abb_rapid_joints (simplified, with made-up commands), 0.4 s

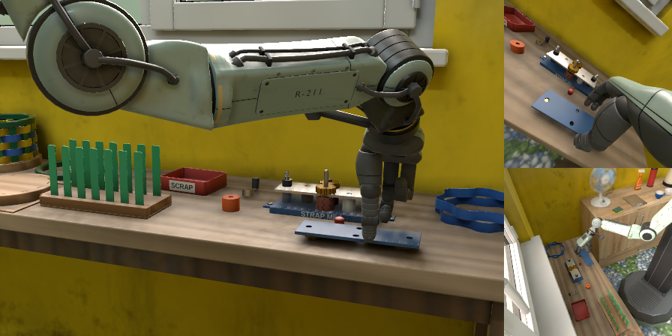R joints 62 17 76 31 -70 -51, 442 -449 42, 3 4 -100, 97 -26 2, 68, tips 19 13 148, 30 99 150, 8 100 150, -14 48 79. Torso joints 698. Camera -351 -340 304, 97 9 -23, 9 -100 0
MoveAbsJ [62.5,17.4,75.9,30.6,-69.8,-51.2], v10, fine, tool0;
g_MoveTo 67.6;
Set_thumb [19.5,12.8,148.5];
Set_index [30.4,99.2,150.2];
Set_middle [8.1,99.8,149.7];
Set_ring [-13.5,48.2,79.3];
Set_torso [697.6];

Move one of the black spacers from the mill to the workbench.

g_MoveTo 76.2;
Set_thumb [19.4,-9.8,148.8];
Set_index [22.9,122.9,149.7];
Set_middle [6.8,52.7,101.0];
Set_ring [-13.5,48.2,78.7];
